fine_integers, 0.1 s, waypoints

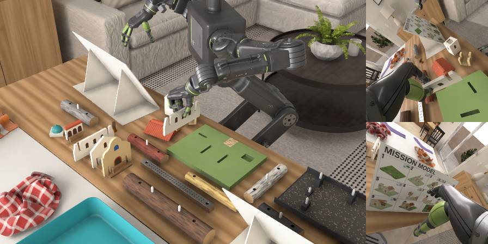R 364 -47 1011, 1 -1 -100, 100 0 1, 96, tips 15 -12 123, 21 106 124, 4 106 125, -13 107 122, -28 104 102. L 306 405 928, 4 -1 -100, -58 81 -3, 3, tips 15 -34 124, 23 -51 126, 6 -53 125, -11 -43 56, -22 -42 51. Base. Camera 660 1648 1789, -23 -79 -57, -96 28 0
36394,-4736,101130,22149,22104,-22,9600,1495,-1203,12307,2112,10564,12425,395,10632,12533,-1255,10667,12163,-2815,10435,10223,30580,40489,92755,-9458,29597,-259,331,1473,-3372,12429,2347,-5071,12572,638,-5334,12496,-1058,-4269,5579,-2215,-4199,5084,0,0,0

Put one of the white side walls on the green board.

36379,-4715,101142,22174,22141,0,9600,1492,-1200,12307,2113,10562,12425,393,10631,12533,-1256,10666,12164,-2815,10434,10224,24542,45930,91670,-9324,29739,-163,0,1973,-4872,11929,2243,-4729,12361,603,-4970,12332,-986,-4215,5619,-2157,-4161,5082,8,9,4
